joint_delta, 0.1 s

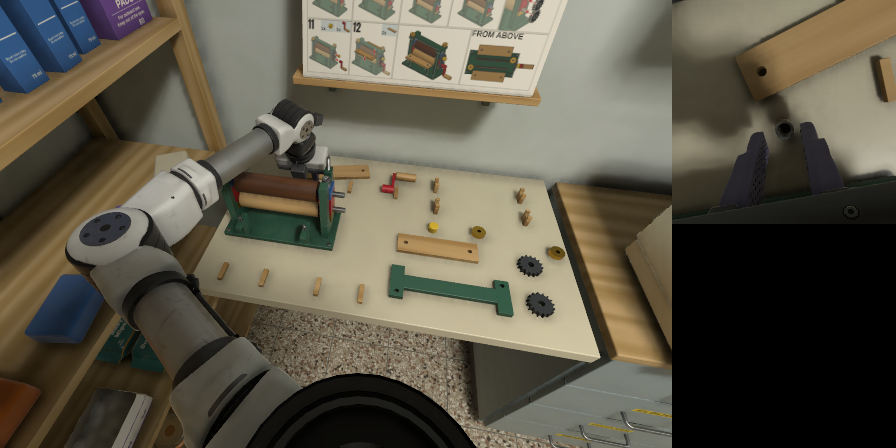R joints -64 87 93 88 102 69 -26, 845 195 46, 34 0 -94, 0 -100 0, 29. Torso joints 678. Base. Head 10 50. Camera 246 14 605, 64 12 -76, 18 -98 0

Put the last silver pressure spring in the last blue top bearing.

R511486512482511486504500 B500500500 E499500
